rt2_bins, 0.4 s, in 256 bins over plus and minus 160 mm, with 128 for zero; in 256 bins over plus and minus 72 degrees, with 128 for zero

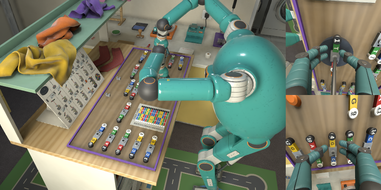R 489 -277 63, 4 -8 -100, 100 -6 5, 29, tips 0 -23 146, 12 22 147, -12 23 146. L 410 12 66, -5 -14 -99, 100 0 -5, 29, tips 0 24 146, 12 -22 146, -12 -22 147. Base. Camera 185 1049 930, 23 -72 -66, -95 -30 0

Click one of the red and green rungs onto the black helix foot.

0 128 128 128 128 128 128 197 128 128 128 128 128 128 128 128 128 117 115 116 121 123 127 196 128 128 128 128 128 128 128 128 128 128 128 128
